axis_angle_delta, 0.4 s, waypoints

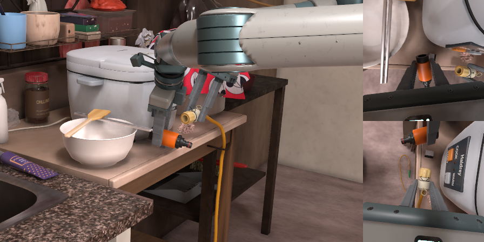R 790 -112 73, 24 24 -94, 97 -10 22, 32. L 806 40 47, 29 -31 -91, 22 -90 38, 38. Camera 112 1138 457, 48 -83 -27, -86 -51 5

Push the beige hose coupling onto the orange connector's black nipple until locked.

right position: 0.0 0.1 0.0; rotation: 0.10 -1.00 0.00 0.4; gripper: 0.0
left position: 0.2 -0.7 0.5; rotation: -0.41 0.17 0.90 45.1; gripper: 2.8
